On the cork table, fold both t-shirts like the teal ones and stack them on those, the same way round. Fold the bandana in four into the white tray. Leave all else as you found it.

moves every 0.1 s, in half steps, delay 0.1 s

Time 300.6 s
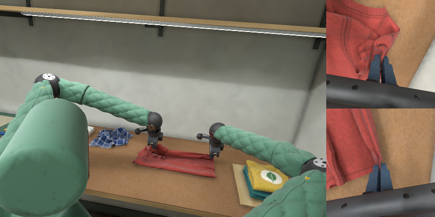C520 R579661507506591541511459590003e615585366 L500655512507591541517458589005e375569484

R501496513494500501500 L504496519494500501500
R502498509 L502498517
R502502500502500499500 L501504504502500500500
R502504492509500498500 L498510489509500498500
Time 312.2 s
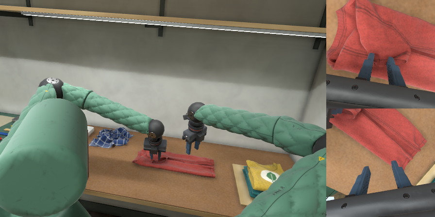C520 R545634474503598520577485562045e611561357 L502661495506594534599498488028e378574486

L496472481489500504500
L495472485489500504500e504496499
L487468503485500503500e492498498
L478464526483500502500
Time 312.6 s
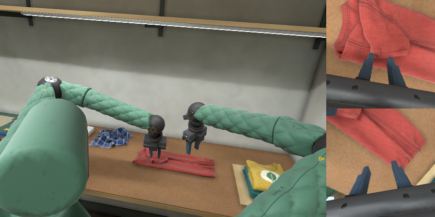C520 R545634474503598520577485562045e611561357 L501656492504597526599499488028e377572486

L470462538483500502500
L471464536483500502500
L472464539483500502500
L472462539483500502500
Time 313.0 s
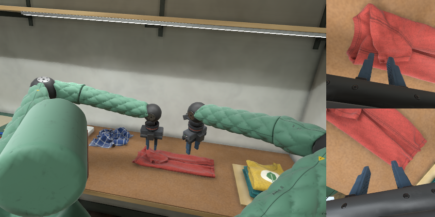C520 R545634474503598520577485562045e611561357 L495649500502599513599499488028e370573485

L471462536483500502500e492506500
L474464533483500504500e498502500
L483474521
hold
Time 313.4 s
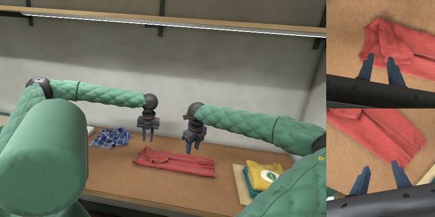C520 R545634474503598520577485562045e611561357 L490642508500600500599500489028e366574484

L500494498500500500500
hold
R494498499500502500505 L500498500500500500522
R464504504500514502500 L498500508
R430510510499526504500e464494557 L496504516498500500500
